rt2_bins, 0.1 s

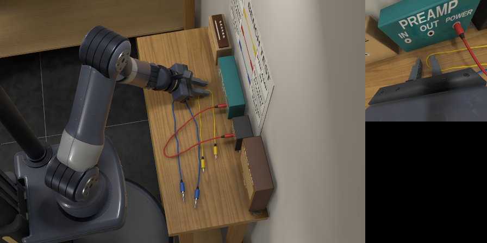R 475 262 15, 77 -3 -64, -4 -100 0, 24. Camera 276 -509 1538, 7 40 -91, 98 -21 -2

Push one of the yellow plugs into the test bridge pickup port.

0 129 128 128 127 129 128 255
